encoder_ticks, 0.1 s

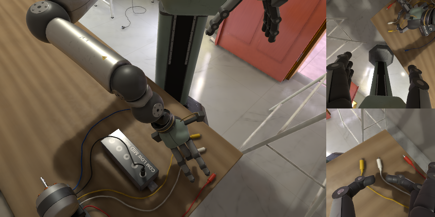R joints 73 38 -80 91 -61 9 132, 561 -53 46, 1 58 -82, 99 12 9, 21, tips 0 -20 129, 23 102 129, 0 18 131, -23 102 129. L joints 145 18 -108 112 -71 48 -86, 409 43 346, 0 0 -100, 0 -100 0, 126, tips 0 76 145, 23 -74 147, 0 -74 147, -23 -74 147. Torso joints 684. Base. Camera 878 -200 634, -61 10 -78, 7 100 7
2876,2485,1132,3088,1350,2146,3547,21,0,-20,129,23,102,129,0,18,131,-23,102,129,3695,2258,825,3321,1244,2597,1067,126,0,76,145,23,-74,147,0,-74,147,-23,-74,147,684,0,0,2048

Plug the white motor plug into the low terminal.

2874,2478,1131,3084,1353,2142,3547,21,0,-20,129,23,102,130,0,19,131,-23,102,129,3695,2258,825,3321,1244,2597,1066,126,0,76,145,23,-74,147,0,-74,147,-23,-74,147,684,0,0,2048
